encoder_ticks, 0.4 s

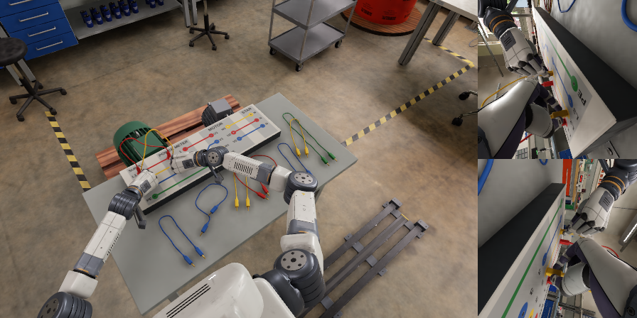R joints 54 47 -63 78 106 -26 -108, 710 -220 64, 81 4 -58, -1 100 6, 0, tips 13 38 123, 16 59 125, 7 45 63, -10 44 56, -22 42 51. L joints 60 11 -70 69 43 -30 -47, 710 -83 63, 79 -3 -61, 1 100 -4, 0, tips 9 -37 123, 16 -58 124, 7 -45 63, -10 -43 56, -22 -42 51. Torso joints 706. Base. Camera 15 1 1043, 46 -37 -81, -60 -80 2
2665,2578,1326,2933,3257,1752,822,0,13,38,123,16,59,125,7,45,63,-10,44,56,-22,42,51,2729,2174,1246,2838,2542,1710,1515,0,9,-37,123,16,-58,124,7,-45,63,-10,-43,56,-22,-42,51,706,0,0,2048

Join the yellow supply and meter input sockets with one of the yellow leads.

2687,2596,1304,2965,3218,1750,885,1,20,68,107,23,25,107,7,45,63,-10,44,55,-21,41,52,2736,2180,1253,2868,2527,1666,1538,0,19,-70,106,22,-26,107,7,-45,62,-10,-43,56,-21,-42,51,705,0,0,2048
